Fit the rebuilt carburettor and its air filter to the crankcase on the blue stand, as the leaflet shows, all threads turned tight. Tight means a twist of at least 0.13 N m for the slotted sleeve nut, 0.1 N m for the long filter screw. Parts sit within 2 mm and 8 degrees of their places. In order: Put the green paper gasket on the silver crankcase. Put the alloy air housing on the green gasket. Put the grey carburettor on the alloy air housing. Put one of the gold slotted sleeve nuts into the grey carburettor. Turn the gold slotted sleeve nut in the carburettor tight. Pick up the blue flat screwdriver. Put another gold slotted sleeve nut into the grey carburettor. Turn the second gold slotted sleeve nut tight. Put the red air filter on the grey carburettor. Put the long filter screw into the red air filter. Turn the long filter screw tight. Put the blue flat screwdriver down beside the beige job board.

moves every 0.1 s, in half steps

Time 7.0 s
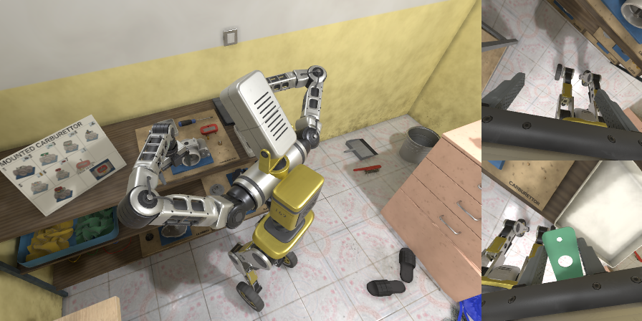C550 R508713485499600500529500596048e578655504 L435695401500600500566500575110e438634329

B520501567
B521501572
B521501576
L500500497 B522502577
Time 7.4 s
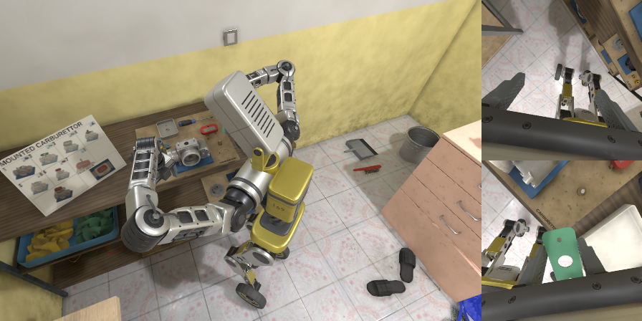C550 R480713482500600500508501600048e545655516 L427695384500600500549500587110e446634314

B522502577
B522502576
B521501574
B519501569
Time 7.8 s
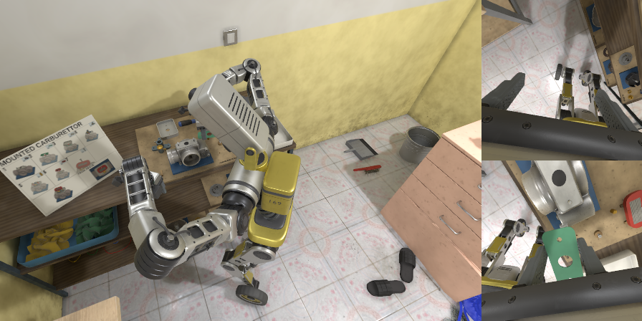C550 R452713473500600500484500599048e507655520 L423695364500600500527500596110e457634301

B517501562
L501500502 B515501554
B513501545
B510500535
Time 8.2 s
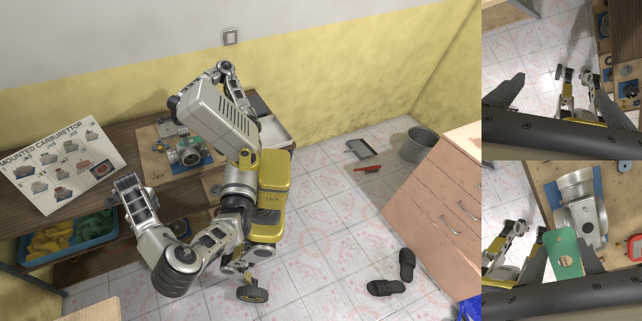C550 R433713461500600500468500595048e479655517 L423695350500600500511500599110e467634293

B507500525
R501500502 B504500514
R503500503 L498500501
hold
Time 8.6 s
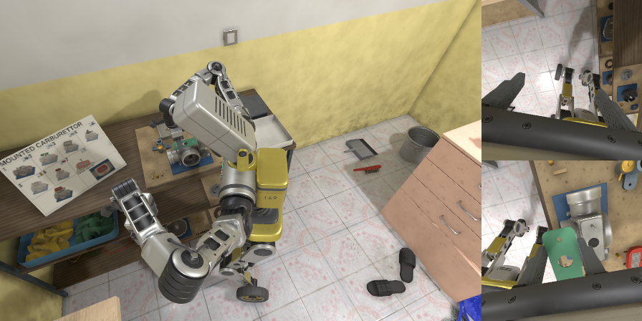C550 R428713457500600499463500593048e471655516 L423695346500600500505500600110e470634291

hold
hold
L500500500
hold
hold
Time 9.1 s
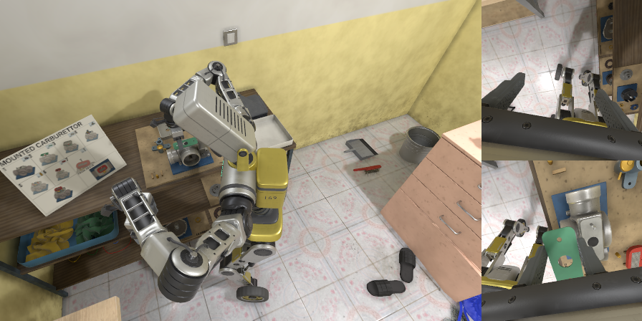C550 R428713458500600499463500593048e472655516 L423695346500600500506500600110e470634291

R498504513
R493508526
R489512543
R487514553500502500500
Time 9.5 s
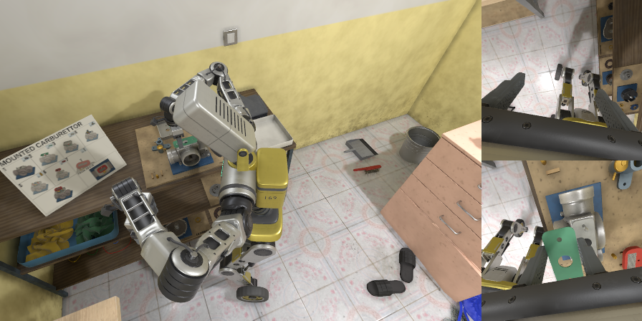C550 R427714463500600499463501593048e474658518 L423695346500600500506500600110e470634291

R488520552
R491524545
R493524529
R498522513
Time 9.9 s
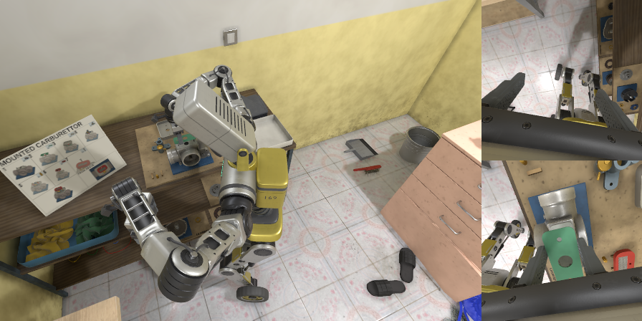C550 R425719473500600499464501593048e478664521 L423695346500600500506500600110e470634291

R498514501
hold
hold
R500498500500502500500
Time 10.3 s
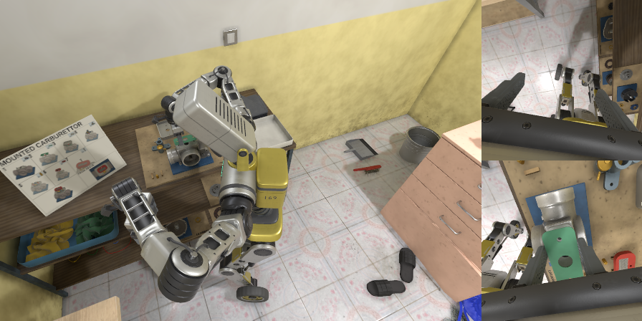C550 R424721473500600499464501593048e478664521 L423695346500600500506500600110e470634291

hold
R500500500
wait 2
R500502500501498502500
R500508500
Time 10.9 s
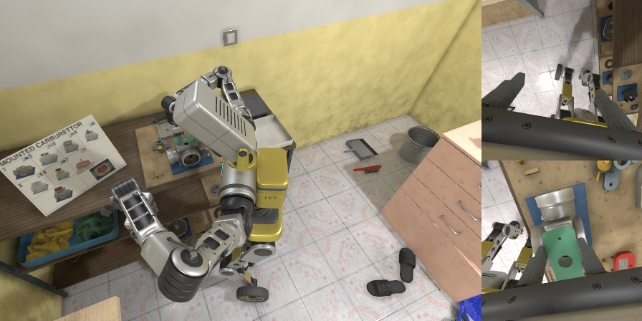C550 R424721473499600500464500593048e478664521 L423695346500600500506500600110e470634291

R500514500
hold
hold
hold
R500506500
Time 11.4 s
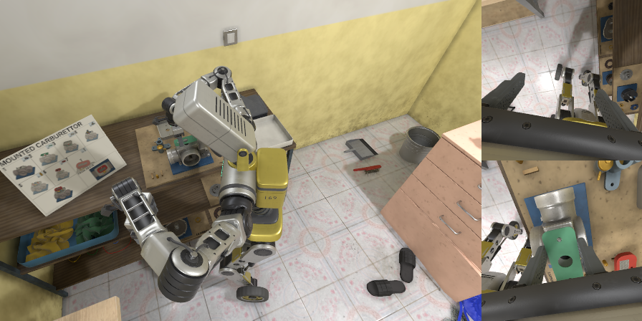C550 R424723473499600500464500593048e478665522 L423695346500600500506500600110e470634291

R500514500
R500516500
R500516500
R500514500
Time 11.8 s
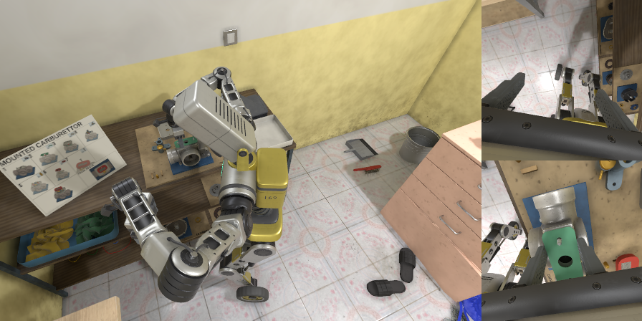C550 R424726473499600500464500593048e478666522 L423695346500600500506500600110e470634291

R500514500e499496498
R500512500
R500508500
hold
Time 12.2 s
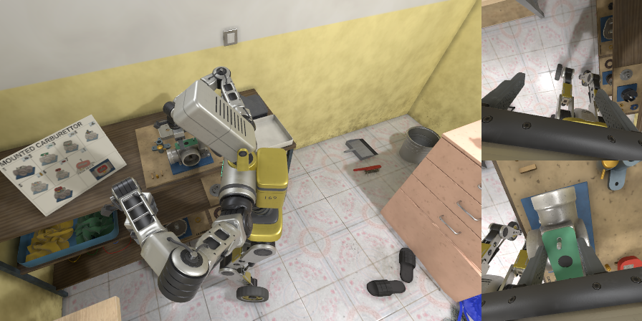C550 R424728473499600500464500593048e477665522 L423695346500600500506500600110e470634291

hold
R500504500499500498510
hold
hold
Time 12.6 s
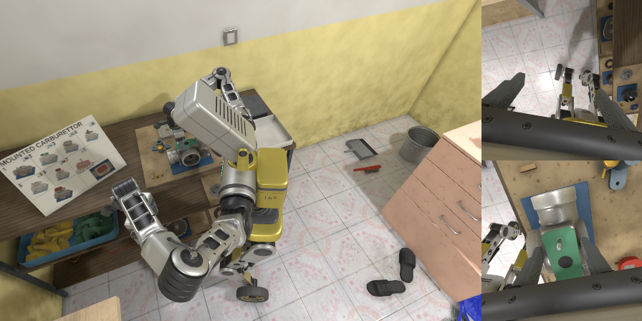C550 R424729473500600500464500593058e477665522 L423695346500600500506500600110e470634291

hold
R500488500
R500472500
R498454504500504500500
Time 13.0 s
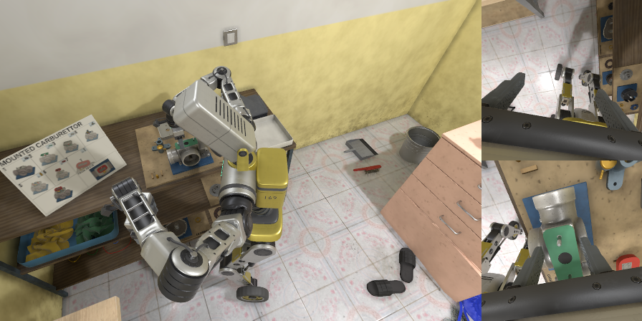C550 R424725473500600500464500593058e478665522 L423695346500600500506500600110e470634291

R492438512500510500500
R477444535500522500500
R460466565500536500500
R447490586500548500500
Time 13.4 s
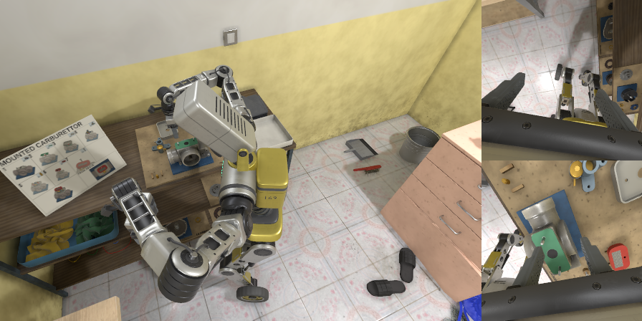C550 R418715483499600499485501599058e479664522 L423695346500600500506500600110e470634291

R441510597502558499500e493500498
R439524598502566499500e485500494
R438532597501572502500e478512495
R439540596501576502500e468518493
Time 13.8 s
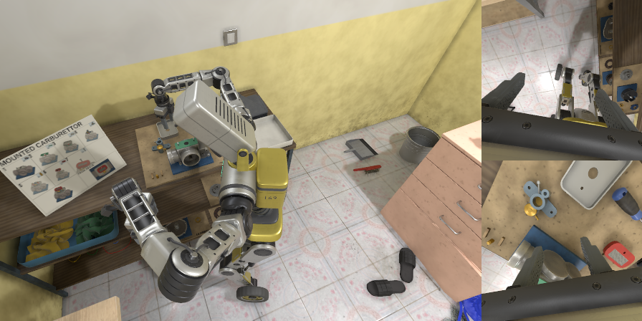C550 R405720504500600499535501594058e476665521 L423695346500600500506500600110e470634291

R441544594502576499500e459510485
R443552590503572500500
R444558586501568502500
R449566579501560502500
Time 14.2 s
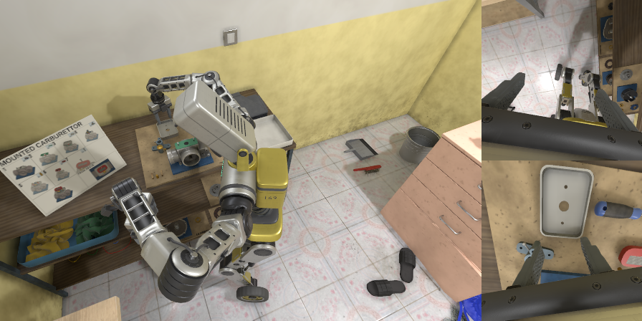C550 R393731524500600499578500563058e466668517 L423695346500600500506500600110e470634291

R456572566501548502500
R468568545501534502500
R482556523501520502500
R492536509503510500500
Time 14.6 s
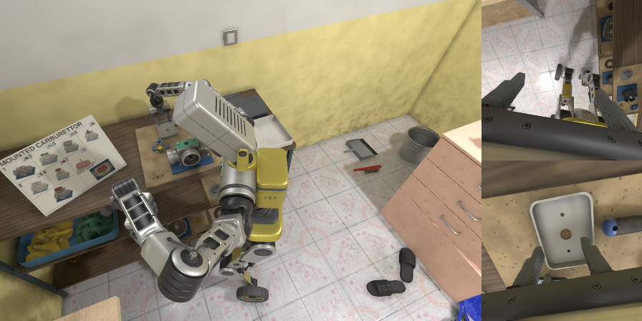C550 R388744532500600500590500544058e456676512 L423695346500600500506500600110e470634291

R497516503
hold
hold
hold
R506494492498500501540
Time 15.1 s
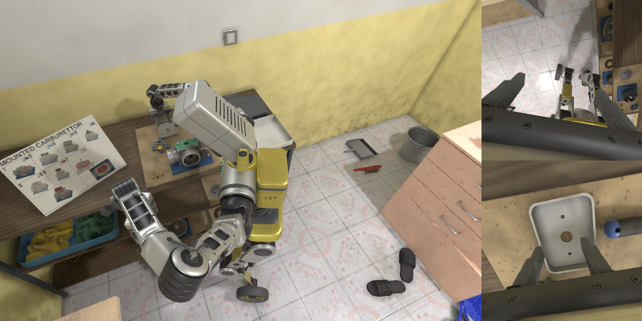C550 R387746533500600501590500543058e455677511 L423695346500600500506500600110e470634291

R514488483498502501540
R522486476500504500540
R525492474500504500520
R517506480
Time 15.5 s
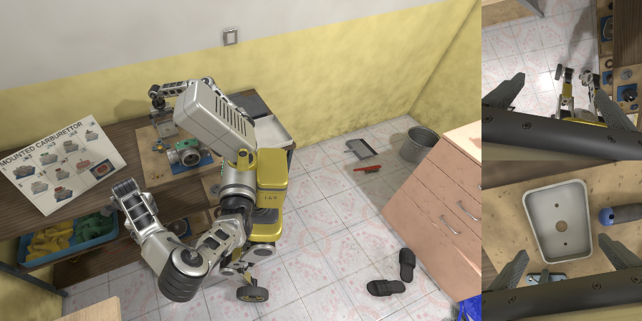C550 R392743528499600500591500541110e461674515 L423695346500600500506500600110e470634291

R508518491500502500500
R500516497
R500506500
hold
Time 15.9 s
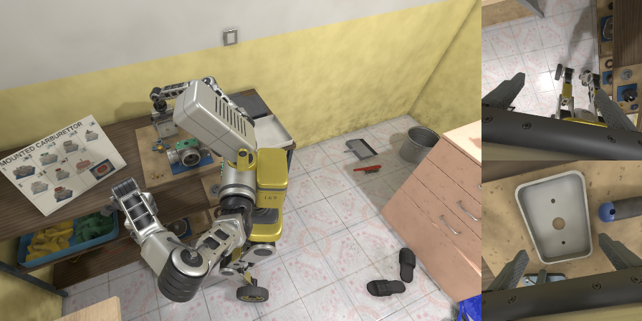C550 R392746527499600500591500540110e462674516 L423695346500600500506500600110e470634291

hold
R500512500499500498500
R500524500
R500534500
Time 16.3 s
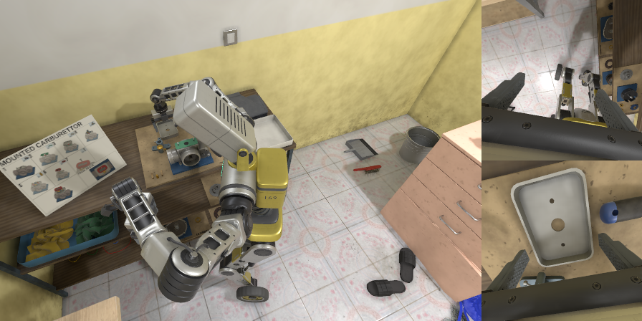C550 R393749527500600500591500541110e461675516 L423695346500600500506500600110e470634291

R500536500
R500532500
R498524501
R500512500
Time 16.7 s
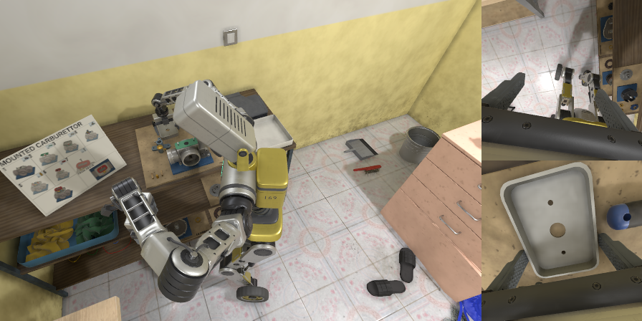C550 R393756527500600500591500540110e460678515 L423695346500600500506500600110e470634291

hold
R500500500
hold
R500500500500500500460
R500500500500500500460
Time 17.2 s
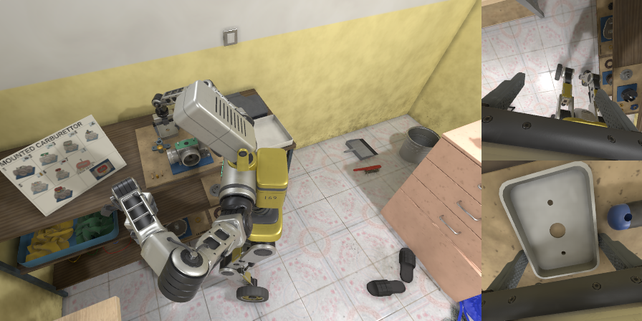C550 R393756527500600500591500540109e460678515 L423695346500600500506500600110e470634291

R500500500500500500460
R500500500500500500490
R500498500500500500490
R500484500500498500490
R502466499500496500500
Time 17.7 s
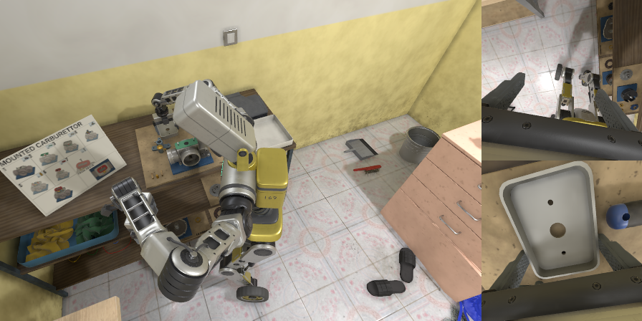C550 R393754527500600500591500541103e460678515 L423695346500600500506500600110e470634291

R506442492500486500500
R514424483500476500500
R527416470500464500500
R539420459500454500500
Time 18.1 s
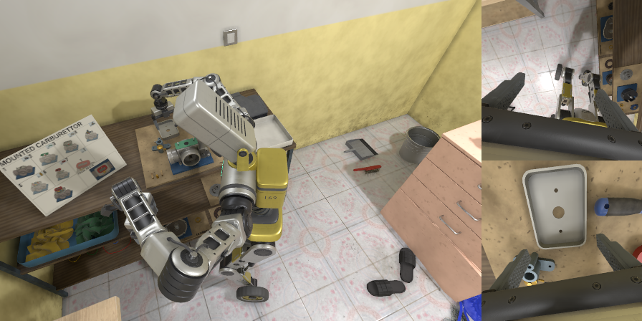C550 R397737522500600500580500560097e467672518 L423695346500600500506500600110e470634291

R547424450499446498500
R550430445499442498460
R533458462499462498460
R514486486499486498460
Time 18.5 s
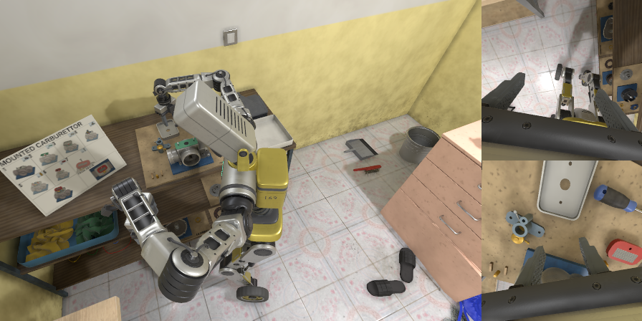C550 R405725513500600500557500582053e477670522 L423695346500600500506500600110e470634291

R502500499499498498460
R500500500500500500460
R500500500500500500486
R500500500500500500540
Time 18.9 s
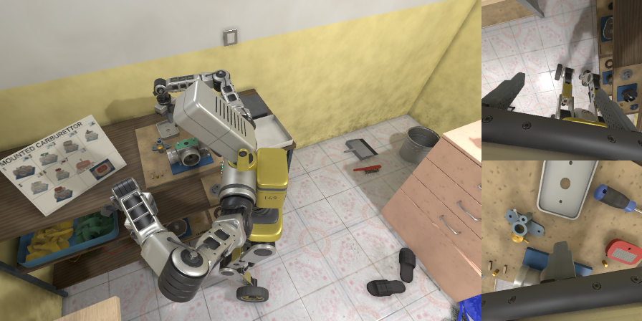C550 R405725513500600500556500583000e477670522 L423695346500600500506500600110e470634291

R492506509500504500540
R481514524500512500540
R466530544500526500540
R452544561500542500540
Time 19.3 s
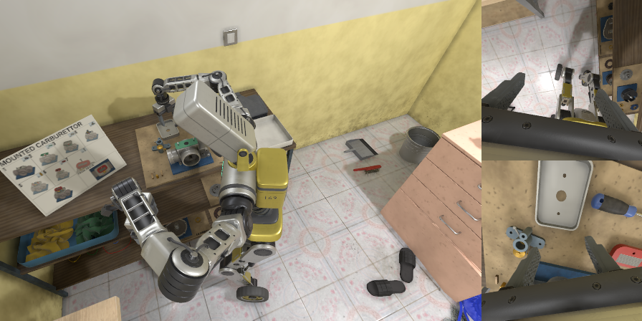C550 R400730520500600500567500574082e473670521 L423695346500600500506500600110e470634291

R448556565500552500539
R451566562500554500500
R465564545501540502500
R482552523501522502500
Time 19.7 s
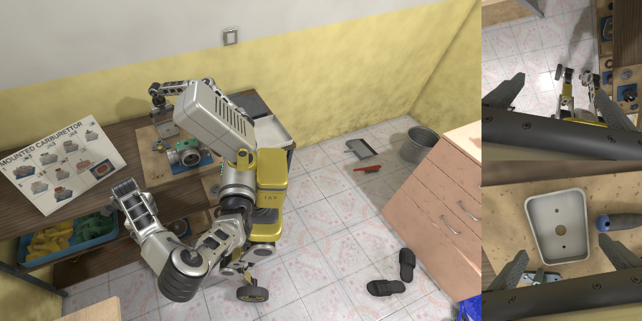C550 R391743531500600499588500548110e461675515 L423695346500600500506500600110e470634291

R495532507501510502500
R498512501
hold
hold
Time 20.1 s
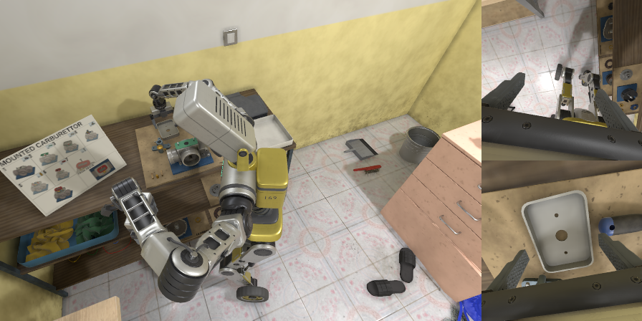C550 R391746532500600500589500545110e460677515 L423695346500600500506500600110e470634291

R500512500
R500524500502500499500
R500534500
R500538500
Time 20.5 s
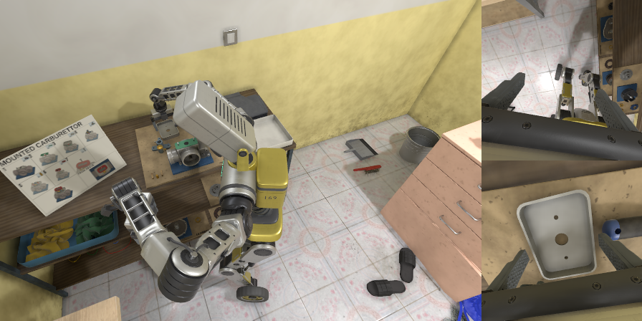C550 R391750532500600500589499546110e458679514 L423695346500600500506500600110e470634291

R500532500
R500524500
R500512500
hold
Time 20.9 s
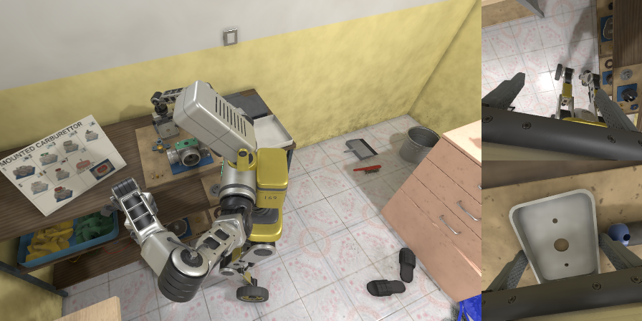C550 R391756532500600500589500546110e458681514 L423695346500600500506500600110e470634291

hold
R500500500500500500460
R500500500500500500460
R500500500500500500460
R500500500500500500490
R500496500500500500490
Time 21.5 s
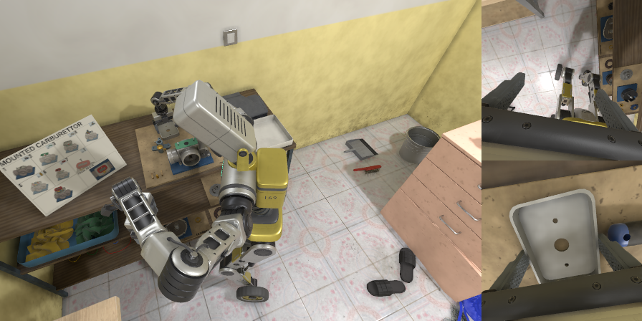C550 R391756532500600500589500546103e458681514 L423695346500600500506500600110e470634291

R500482500500500500490
R500462500500498500500
R500434497500490500500
R500410497500480500500
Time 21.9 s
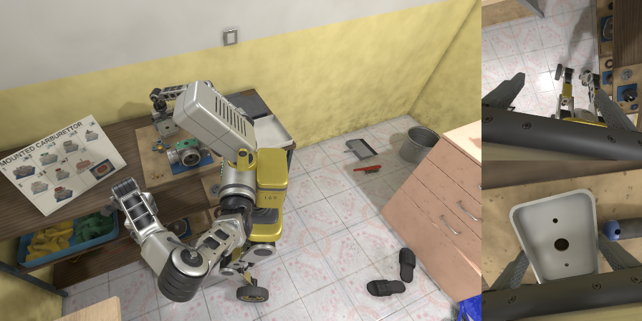C550 R391748531500600500587499548103e459678514 L423695346500600500506500600110e470634291

R503396495500474500500e514454504
R507390489500468500500e515452503
R511390485499462498500e517458501
R513392481499460498500e516464500
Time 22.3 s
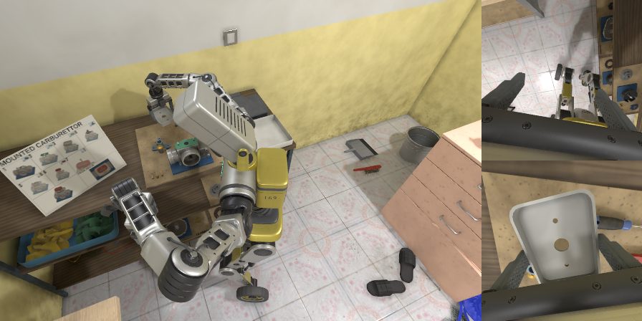C550 R392724529500600500573500568103e463668515 L423695346500600500506500600110e470634291

R519394473500458500500e520460502
R524398464500456500500
R533406452500454500500
R542418441499452498500
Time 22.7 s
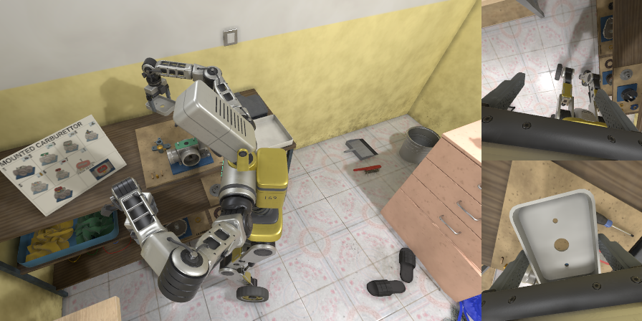C550 R397702522500600501547499588103e468661516 L423695346500600500506500600110e470634291

R552438428499452498500
R558460417499452498500
R563486413499454498500
R563508410499454498500
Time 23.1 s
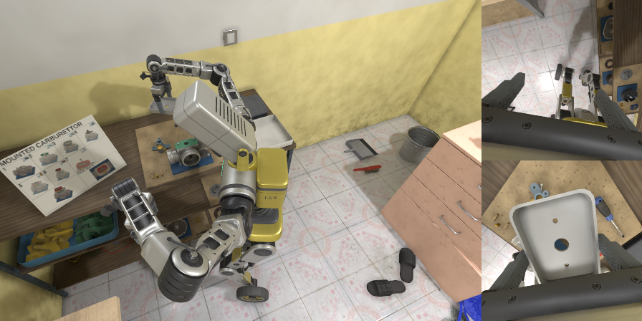C550 R408693507500600501516499599103e477660520 L423695346500600500506500600110e470634291

R562528412499456498500
R560542413497460500500
R557554418497462500500e522514510
R553564424499466498500
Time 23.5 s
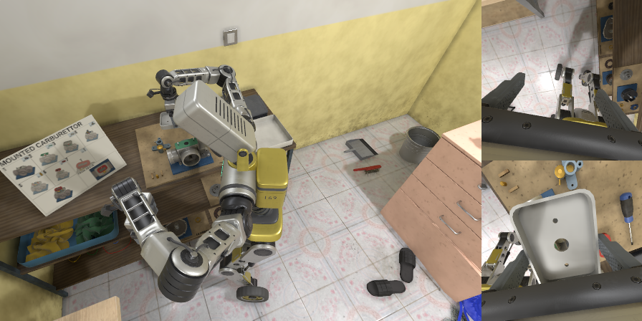C550 R423701486500600501480499598103e482664523 L423695346500600500506500600110e470634291

R545568436499472498500
R536570449497480500500
R521558469497488500500
R508540488499494498500
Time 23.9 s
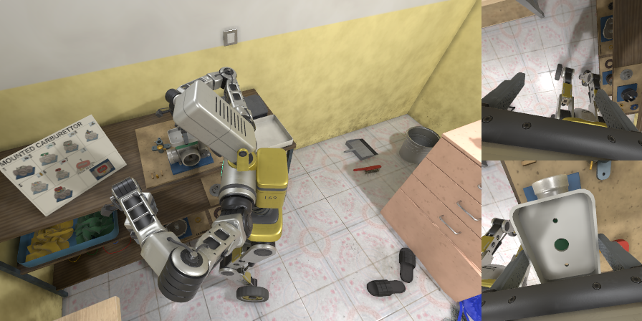C550 R430715475500600501464499593103e483668524 L423695346500600500506500600110e470634291

R500520497
R500506500
hold
hold
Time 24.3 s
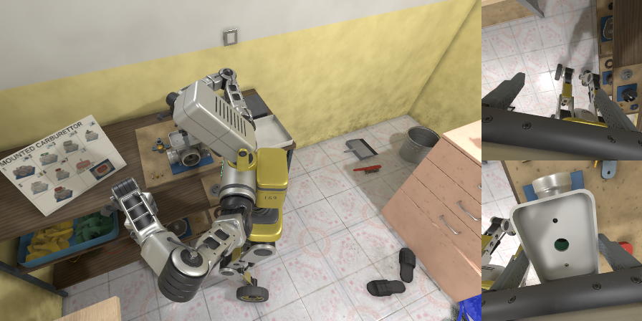C550 R430718475500600500464500593103e483668524 L423695346500600500506500600110e470634291

R500500500
R500502500
R502508499
R502512499
R500508500
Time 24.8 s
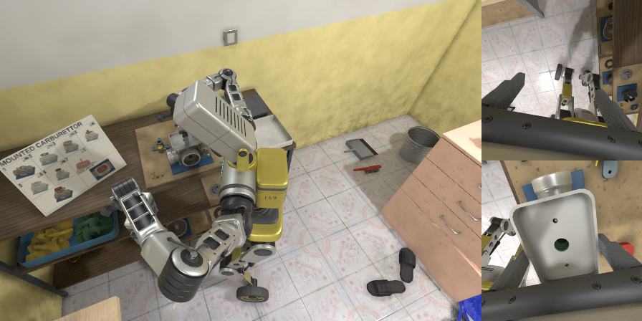C550 R431719475500600500464500593104e483669524 L423695346500600500506500600110e470634291

hold
R500500500498500501500
hold
hold
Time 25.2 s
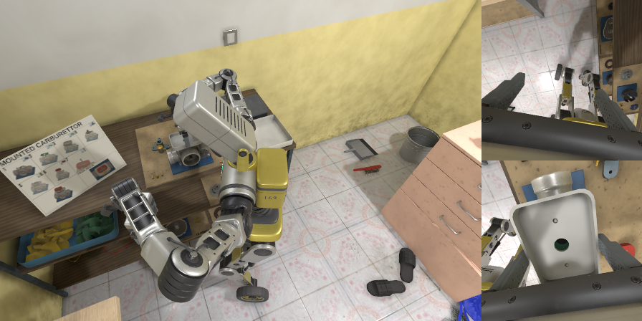C550 R431720475500600500464500593103e484669524 L423695346500600500506500600110e470634291

R500508500
R500516500
R500520500
R500520500
